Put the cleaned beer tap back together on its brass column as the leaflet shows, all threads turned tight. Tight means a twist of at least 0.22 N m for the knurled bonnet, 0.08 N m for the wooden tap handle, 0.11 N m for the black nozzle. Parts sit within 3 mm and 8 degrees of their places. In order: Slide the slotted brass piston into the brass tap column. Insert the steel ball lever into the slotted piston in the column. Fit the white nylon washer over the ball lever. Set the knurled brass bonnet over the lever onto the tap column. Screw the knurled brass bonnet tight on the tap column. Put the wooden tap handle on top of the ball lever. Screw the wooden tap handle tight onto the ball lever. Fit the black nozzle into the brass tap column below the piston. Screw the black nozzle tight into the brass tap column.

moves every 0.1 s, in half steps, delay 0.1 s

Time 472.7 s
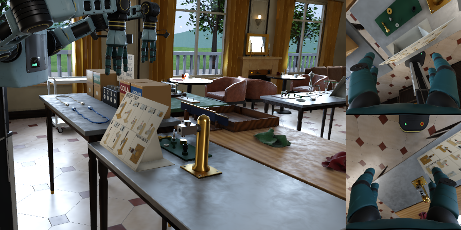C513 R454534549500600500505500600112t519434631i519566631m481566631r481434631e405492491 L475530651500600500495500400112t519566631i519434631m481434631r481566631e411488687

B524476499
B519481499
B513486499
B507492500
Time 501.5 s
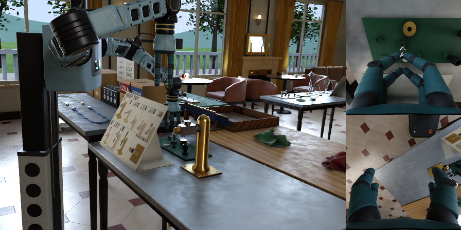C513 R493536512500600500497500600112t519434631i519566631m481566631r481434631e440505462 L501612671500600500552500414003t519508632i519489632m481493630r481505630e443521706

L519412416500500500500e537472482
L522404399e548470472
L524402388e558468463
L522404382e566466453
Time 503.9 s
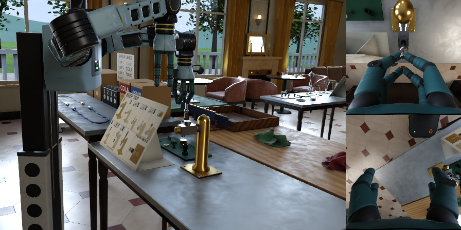C513 R493536512500600500497500600112t519434631i519566631m481566631r481434631e440505462 L510564579500600500551500414002t519508632i519489632m481493630r481505630e480503650

hold
hold
L497498505
hold
L497498505
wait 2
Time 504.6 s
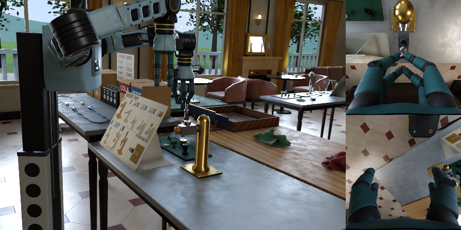C513 R493536512500600500497500600112t519434631i519566631m481566631r481434631e440505462 L510564580500600500551500414002t519508632i519489632m481493630r481505630e480503650

L503514505502498499500
L508528506
L507542504
L503548503
L499542502500500500500
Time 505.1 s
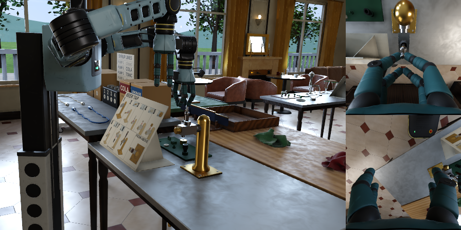C513 R493536512500600500497500600112t519434631i519566631m481566631r481434631e440505462 L512568580500600501552501414002t519508632i519489632m481493630r481505630e481506650

L497534503
L497526503
L499522502
L499518502
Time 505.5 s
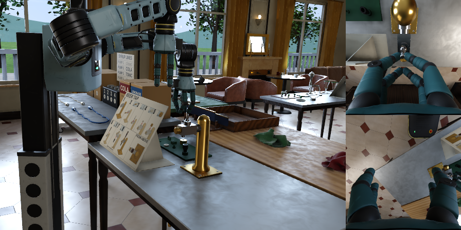C513 R493536512500600500497500600112t519434631i519566631m481566631r481434631e440505462 L512575580499600501552501414002t519508632i519489632m481493630r481505630e481508649

L499516502
L497512503
hold
hold
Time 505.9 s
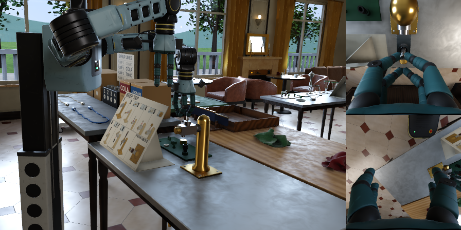C513 R493536512500600500497500600112t519434631i519566631m481566631r481434631e440505462 L512577580499600501552501414002t519508632i519489632m481493630r481505630e481509649

hold
L499502502
hold
hold
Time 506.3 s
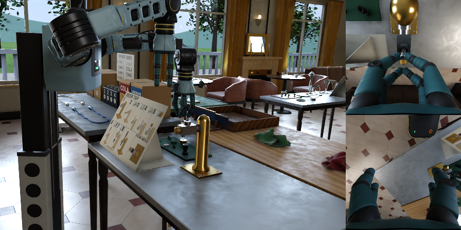C513 R493536512500600500497500600112t519434631i519566631m481566631r481434631e440505462 L512577580500600501552501414002t519508632i519489632m481493630r481505630e481509649

Lt500497499i500509497m500503499r500496499
Lt500512503i500493502m500488504r500512504
Lt500534505i500469504m500466506r500534506
Lt500551501i500454502m500454504r500554502
Lt500540498i500453498m500453498r500544499
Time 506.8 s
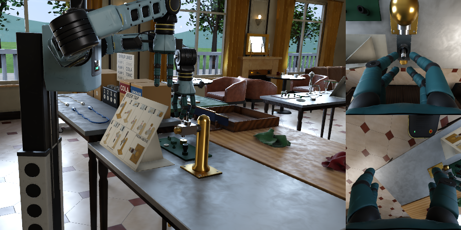C513 R493536512500600500497500600112t519434631i519566631m481566631r481434631e440505462 L512578580500600501552501414055t519538637i519467636m481468637r481532637e481509649

Lt500527495i500467495m500467495r500534494
Lt500513496m500481495r500518495
hold
hold
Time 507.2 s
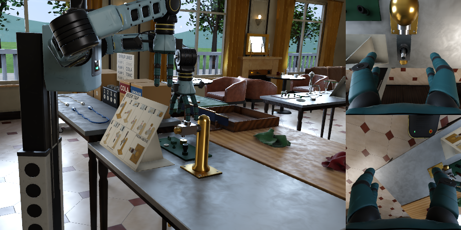C513 R493536512500600500497500600112t519434631i519566631m481566631r481434631e440505462 L512577580500600501552501414112t519565631i519435632m481436632r481564632e481509649

hold
L499478502t500497500i500503500m500503500r500497500
L500456506t500488500i500511500m500511500r500488500
L512442522500502500500
L526440543500506500500t500489499i500510499m500510499r500489499
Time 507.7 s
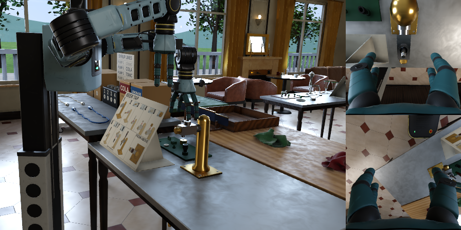C513 R493536512500600500497500600112t519434631i519566631m481566631r481434631e440505462 L512572581500600501552501414097t519556631i519443632m481443632r481557632e481507650

L539446574500508500500t500489499i500510499m500510499r500490499
L538458602498510501500t500488496i500510500m500510500r500489498
L516488622498510499500t500487488i500511494m500511493r500488491
L490522631500512500500t500483482i500512488m500512488r500485486e468502610
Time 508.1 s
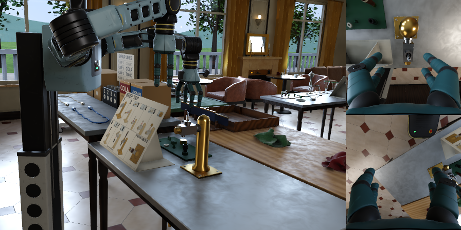C513 R493536512500600500497500600112t519434631i519566631m481566631r481434631e440505462 L518565592500600500548500412075t519544629i519452631m481452631r481546630e479505661

L466546634502512499500t500486485i500517483m500517482r500484483
L454558630502512499500t500489489i500515485m500515485r500487486
L452564629501510502500t500496496i500511488m500511488r500490490
L451570625501510502500t500498497i500507492m500504495r500496496
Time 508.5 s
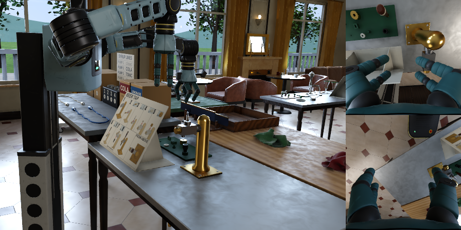C513 R493536512500600500497500600112t519434631i519566631m481566631r481434631e439505462 L513572614501600500542499409040t519527611i519470615m481470614r481529613e471507680

L450576623501510502500t500499499i500502497m500502497r500498497
L451582619502512501500m500501500r500499500
L450590613502512501500t500498499i500503499m500504498r500496498
L450594607502512499500t500499500i500501499m500502499r500499499
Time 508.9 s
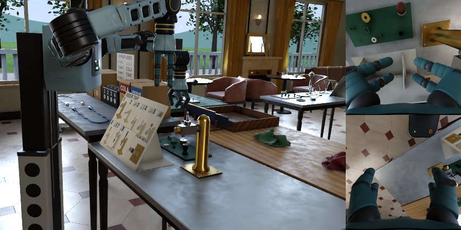C513 R493536512500600500497500600112t519434631i519566631m481566631r481434631e439505462 L506585634500600500536500407035t519525610i519474610m481474611r481525610e459513695

L450600600500510500500t500498499i500503499m500503499r500498499
L451604596500510500500t500501500i500500499m500500499r500501500e439530543
L453608594500510500500t500501500e445530534
L452608592502512499500i500499500m500499500e450526528
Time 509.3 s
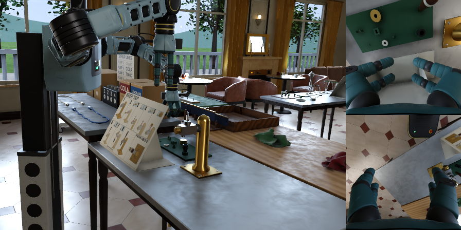C513 R493536512500600500497500600112t519434631i519566631m481566631r481434631e439505462 L498602650500600500530500405032t519524609i519476609m481476609r481524609e448519703

L456602582502510499500
L461592571502508499500
L473576547500506500500
L484558525
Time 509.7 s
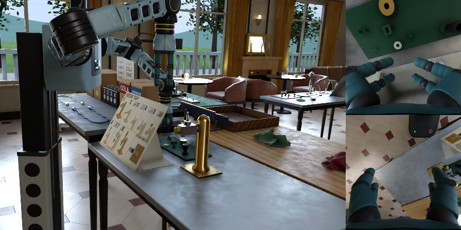C513 R493536512500600500497500600112t519434631i519566631m481566631r481434631e439504462 L491619663500600500525500403033t519525609i519476609m481475610r481525609e442523706

L494536510
L499520502
L498508501
hold
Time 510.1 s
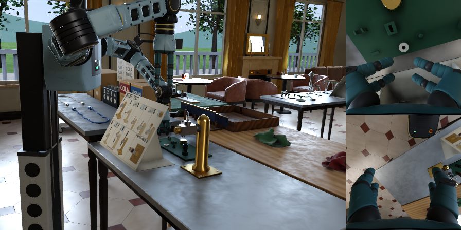C513 R493536512500600500497500600112t519434631i519566631m481566631r481434631e440504462 L490625666500600500524500403033t519525609i519475609m481475610r481525609e443524705

hold
hold
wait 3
L499498496
hold
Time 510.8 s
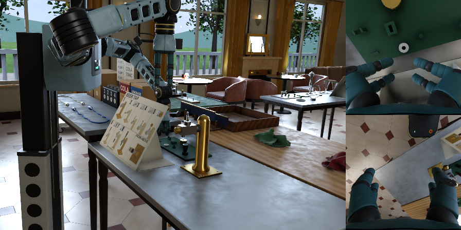C513 R493536512500600500497500600112t519434631i519566631m481566631r481434631e440504462 L490625665500600500524500403033t519525609i519475609m481475610r481525609e443524705

hold
hold
hold
L502524501
L504550501
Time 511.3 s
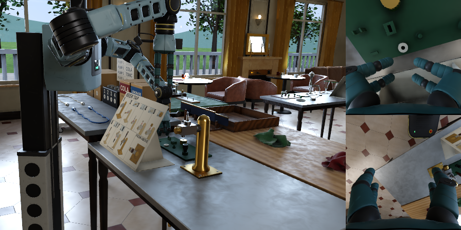C513 R493536512500600500497500600112t519434631i519566631m481566631r481434631e440504462 L490626665500600500524500403033t519525609i519475609m481475610r481525609e444525705

L504566501
L502566501
L500552500
L498538501
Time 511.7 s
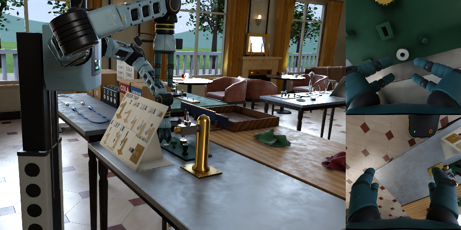C513 R493536512500600500497500600112t519434631i519566631m481566631r481434631e440504462 L491636665499600500524500403033t519525609i519475609m481475610r481525609e448529702

L498522501
hold
hold
hold
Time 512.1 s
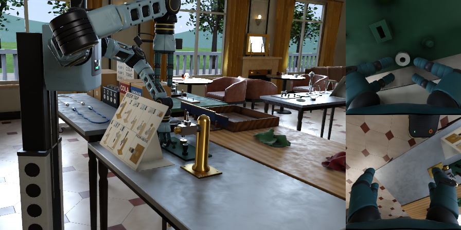C513 R493536512500600500497500600112t519434631i519566631m481566631r481434631e439504462 L491639665500600500524500403033t519525609i519475609m481475610r481525609e449531701

Lt500495500i500505500m500504500r500495500
hold
Lt500495500i500505500m500505500r500495500
Lt500495500i500505500m500505500r500495500
Lt500495500i500505500m500505500r500495500
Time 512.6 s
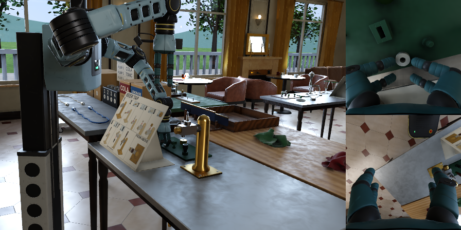C513 R493536512500600500497500600112t519434631i519566631m481566631r481434631e439504462 L491639665500600500524500403024t519520609i519480609m481480609r481520609e449531701

Lt500495500i500505500m500505500r500495500
Li500503500m500505500r500495500
Lt500501500i500499500m500505500r500495500
Lm500505500r500495500
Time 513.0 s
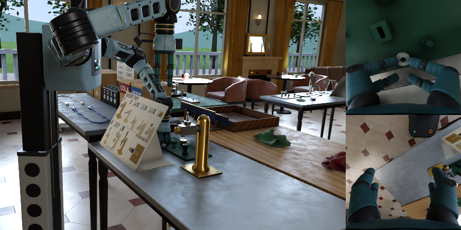C513 R493536512500600500497500600112t519434631i519566631m481566631r481434631e439504462 L491639665500600500524500403015t519515609i519484609m481485609r481514609e449531701

Lm500505500r500495500
Lm500505500r500495500
Lm500505500r500495500
Lm500505500r500495500
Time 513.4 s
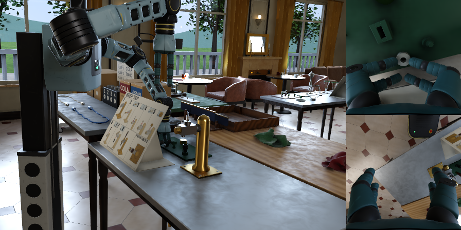C513 R493536512500600500497500600112t519434631i519566631m481566631r481434631e440504462 L491639665500600500524500403018t519517609i519483609m481491609r481509609e449531701

Lt500499499i500502499m500501499r500499499
Lt500497498i500505498m500503497r500498497
Lt500496498r500497496
Li500504498m500503497r500497497
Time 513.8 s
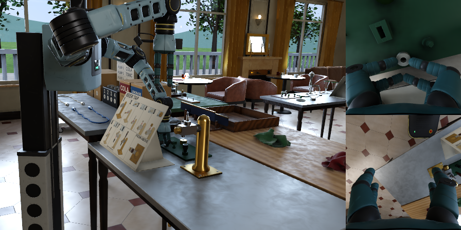C513 R493536512500600500497500600112t519434631i519566631m481566631r481434631e439504462 L491639665500600500524500403015t519516608i519484608m481493609r481506608e449531701

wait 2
Lt500499499i500502499m500501499r500499499
Lt500500499i500501500m500500501r500500501
Lt500502500i500498500m500498500r500502500
Lt500505500i500495500m500496500r500504500
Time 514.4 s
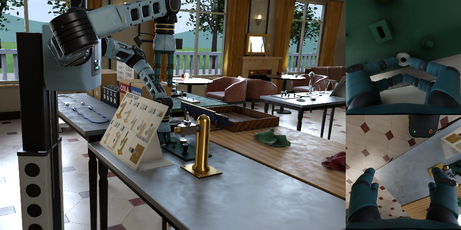C513 R493536512500600500497500600112t519434631i519566631m481566631r481434631e439504462 L491639665500600500524500403017t519517608i519484608m481492609r481507608e449531701

Lt500508501i500490501m500486500r500514500
Lt500505500i500494500m500486500r500514500
Lt500502500i500497500
Lm500494500r500506500
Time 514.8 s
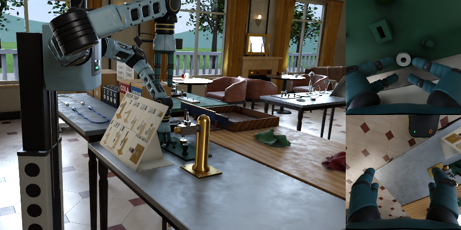C513 R493536512500600500497500600112t519434631i519566631m481566631r481434631e439504462 L491639665500600500524500403030t519523608i519477609m481480609r481520608e449531701

L498498501
L498496501
hold
L498496499
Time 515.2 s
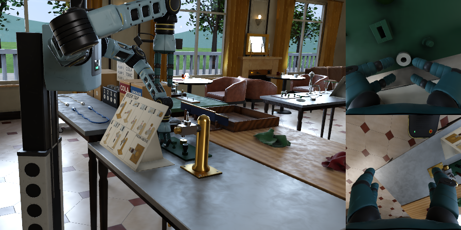C513 R493536512500600500497500600112t519434631i519566631m481566631r481434631e439504462 L491639665500600500524500403029t519522608i519477609m481477609r481522608e449531701

Le506494498
Lt500496500i500505500m500505500r500496500
hold
Lt500496500i500505500r500496500
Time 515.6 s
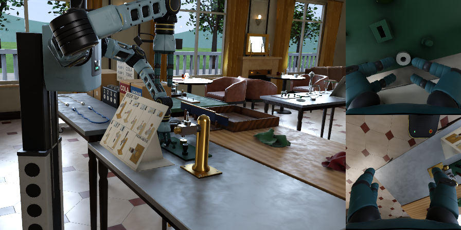C513 R493536512500600500497500600112t519434631i519566631m481566631r481434631e440505462 L491639665500600500524500403024t519520608i519480609m481480609r481520608e450530701

Lt500496500i500505500m500505500r500496500
Lt500496501i500505501m500505501r500496501
Lt500496501i500505501r500496501
Lt500496500i500505500m500505500r500496500
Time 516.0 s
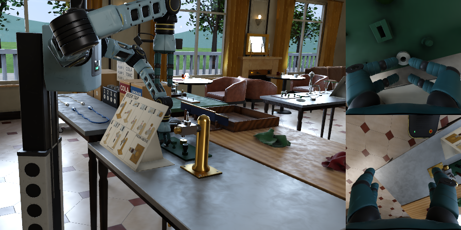C513 R493536512500600500497500600112t519434631i519566631m481566631r481434631e440505462 L491639665500600500524500403015t519515610i519484610m481486609r481515609e450530701

Lt500500499i500500499m500505500r500495500
Lt500500499m500505499r500495500
Lm500505500r500495500
Lm500505500r500495500
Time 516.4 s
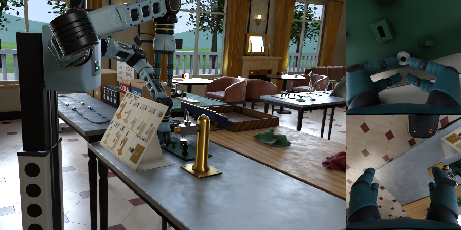C513 R493536512500600500497500600112t519434631i519566631m481566631r481434631e440505462 L491639665500600500524500403015t519515609i519484609m481491609r481510609e450530701

Lm500505500r500495500
Lr500495500
Lt500499500i500503499m500501499r500499499
Lt500497499i500505498m500503497r500498497
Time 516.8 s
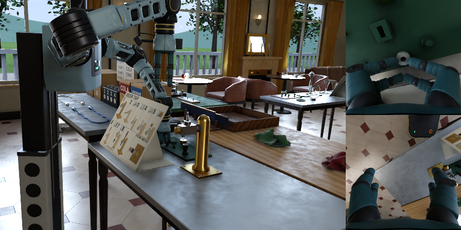C513 R493536512500600500497500600112t519434631i519566631m481566631r481434631e440505462 L491639665500600500524500403015t519515609i519484609m481494610r481507610e450530701

Li500505497
Lr500497497
Lt500497498
hold
hold
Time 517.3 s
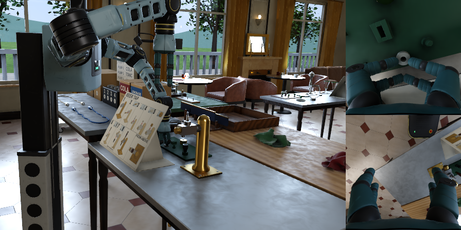C513 R493536512500600500497500600112t519434631i519566631m481566631r481434631e440505462 L491639665500600500524500403015t519515609i519484610m481494608r481507608e450530701

L500478500
L501454496500498500500
L509432479500496500500i500503498m500503498
L518420458500494500500t500499500i500502500r500497498
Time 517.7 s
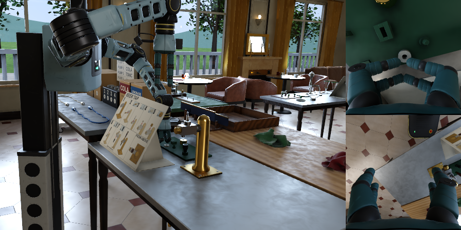C513 R493536512500600500497500600112t519434631i519566631m481566631r481434631e440505462 L492633664500600500525500403008t519512607i519489607m481494608r481507608e448528702

L530406434500492500500t500497502i500503503m500502501r500497501
L538394419500490500500t500497502
L542386410500490500500t500496502i500503502e545462473
L543382406501488502500t500495500i500505500m500502499e549462468
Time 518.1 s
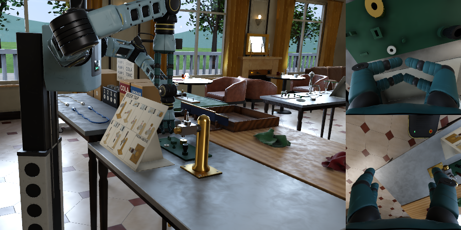C513 R493536512500600500497500600112t519434631i519566631m481566631r481434631e440505462 L498617653501600500530500404002t519509609i519491609m481494610r481507610e452523701

L537392413501490502500t500495500e550462464
L523428440t500499499i500502499m500504497r500496497e536478472
L511464470t500499499i500502498m500505497r500495497
Lt500499498i500503498
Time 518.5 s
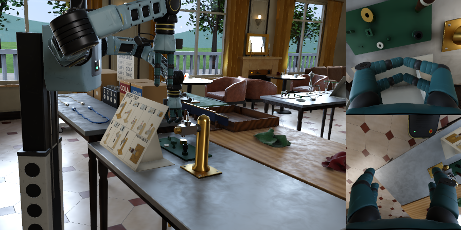C513 R493536512500600500497500600112t519434631i519566631m481566631r481434631e440505462 L503603641500600501534501406000t519507609i519494609m481494610r481506610e458518696

Lm500504497r500496497
hold
L492510510500502500500t500501500i500500499m500501498r500499498
L483528529500504500500t500508500i500492500m500492499r500507499
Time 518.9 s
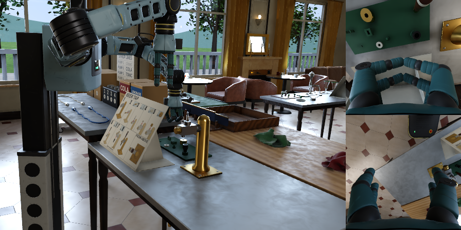C513 R493536512500600500497500600112t519434631i519566631m481566631r481434631e439505462 L503603642500600500534500406000t519507609i519494609m481494610r481506610e458518696

L471550553500506500500t500515501i500484501m500483500r500517500
L460572575500510500500t500515501i500482501m500482500r500518500
L453582587500510500500t500511501m500486500r500514500
L452584590499512498500t500505500i500493500
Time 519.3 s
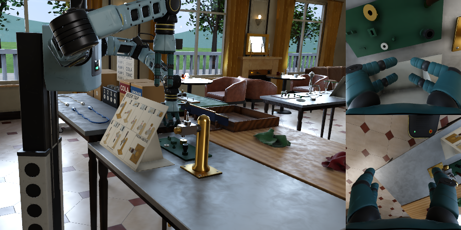C513 R493536512500600500497500600112t519434631i519566631m481566631r481434631e439505462 L498613652500600500529500404029t519523610i519478610m481477610r481523610e452522701

L459572577499510498500
L467556561m500499500
L479536539500504500500m500501500r500499500
L487520522r500499500
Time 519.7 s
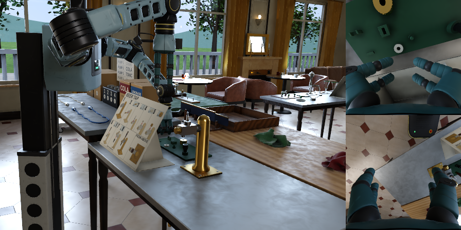C513 R493536512500600500497500600112t519434631i519566631m481566631r481434631e440505462 L492624663500600500525500403033t519524610i519475610m481475610r481525610e445524704

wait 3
L498498501
hold
hold
L499524502
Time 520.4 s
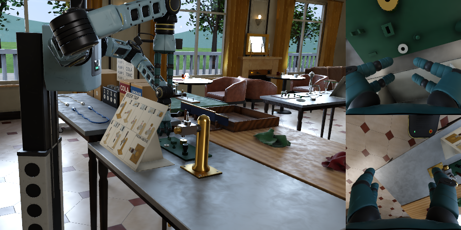C513 R493536512500600500497500600112t519434631i519566631m481566631r481434631e440505462 L491625664500600500525500403033t519524610i519475610m481476610r481525610e444525705

L499548502
L499564502500502500500
L499562502e531522477
L498550501e524518481
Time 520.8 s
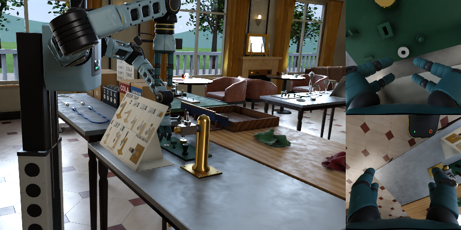C513 R493536512500600500497500600112t519434631i519566631m481566631r481434631e440505462 L491634664499600500524500403033t519524610i519475610m481476610r481525610e448528702

L498536501501500498500
L496522501
L498510501
hold
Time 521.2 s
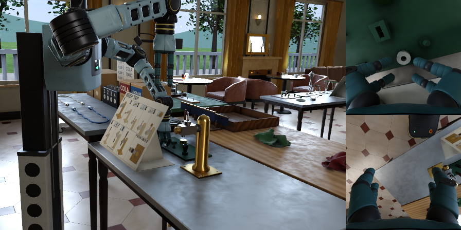C513 R493536512500600500497500600112t519434631i519566631m481566631r481434631e439504462 L491639665500600500524500403033t519524610i519475610m481476610r481525610e450530700

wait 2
Lt500496499i500504499m500504499r500496499
hold
Lt500494499i500504499m500506499r500495499
Lt500495500i500505500m500505500r500495500
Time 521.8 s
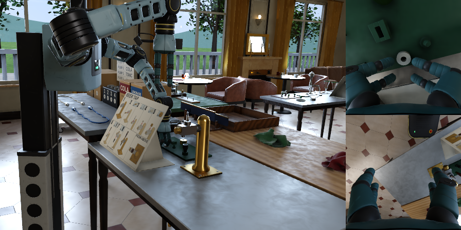C513 R493536512500600500497500600112t519434631i519566631m481566631r481434631e439504462 L491639664500600500524500403026t519520609i519478609m481479609r481521609e450530700

Lt500495500i500505500m500505500r500495500
Lt500495500i500505500m500505500r500495500
Lt500495500i500505500m500505500r500495500
Lt500495500i500505500m500505500r500495500
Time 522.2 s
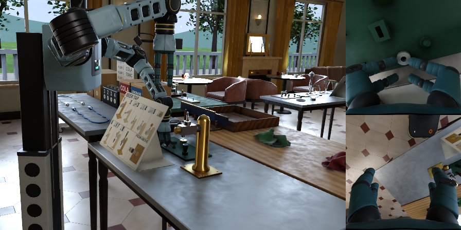C513 R493536512500600500497500600112t519434631i519566631m481566631r481434631e439504462 L491639664500600500524500403014t519514609i519484609m481485609r481516609e450530700

Lt500495500i500505500m500505500r500495500
Lt500495500i500505500m500505500r500495500
Lt500495500i500505500m500505500r500495500
Lt500495500i500505500m500505500r500495500
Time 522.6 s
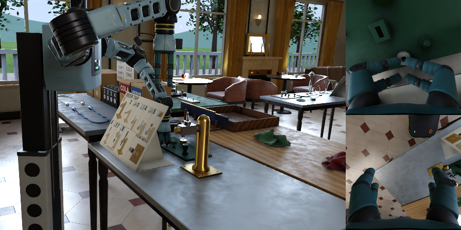C513 R493536512500600500497500600112t519434631i519566631m481566631r481434631e439504462 L491639664500600500524500403003t519508609i519489609m481490609r481510609e450530700

Lt500496500i500505500m500505500r500495500
Li500505500m500504500r500496500
Lt500499499i500502499m500502499r500498499
Lt500498499i500503498m500503498r500497498
hold
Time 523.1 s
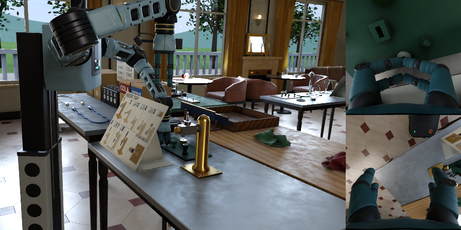C513 R493536512500600500497500600112t519434631i519566631m481566631r481434631e439504462 L491639664500600500524500403000t519505609i519493609m481494609r481507609e450530700

hold
Lt500500499i500501499m500501499r500499499
Lt500508500i500494500m500493500r500507500
Lt500514500i500486500m500484500r500515500
Lt500517500i500483500m500483500r500517500
Lt500513500i500487500m500487500
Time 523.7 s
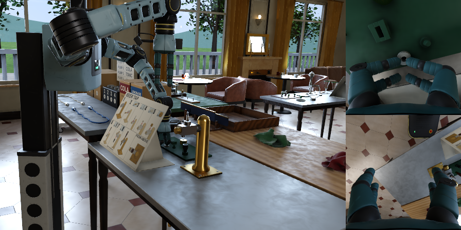C513 R493536512500600500497500600112t519434631i519566631m481566631r481434631e439504462 L491639664500600500524500403019t519517609i519482610m481482610r481518610e450530700

hold
hold
hold
L498488501
L498470501
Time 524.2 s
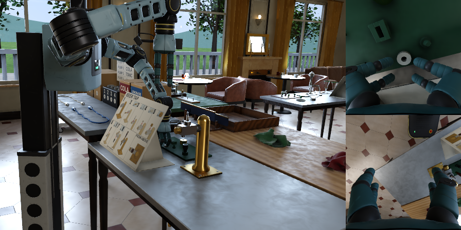C513 R493536512500600500497500600112t519434631i519566631m481566631r481434631e439504462 L491639664500600500524500403033t519525609i519475609m481476610r481524609e450530701

L498452501
L498442499
L498442499
L500448500
